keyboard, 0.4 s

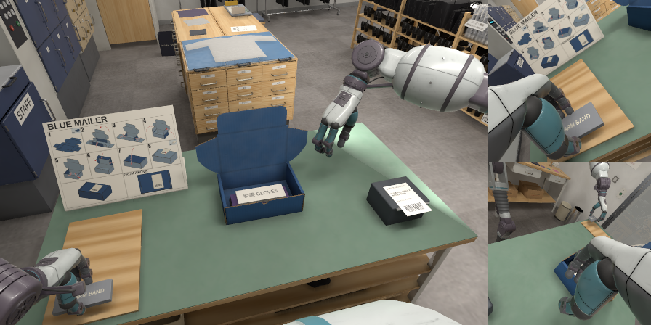R 247 536 716, 0 100 0, -80 0 -61, 40, tips 22 28 153, 30 88 155, 6 88 154. L -385 641 335, 0 100 -1, 26 -1 -96, 45, tips 21 -24 153, 29 -89 155, 5 -90 154. Base. Camera 1535, -2 64 77, 100 3 0

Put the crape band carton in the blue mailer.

R> x1 L> d13 r30 w13 x15
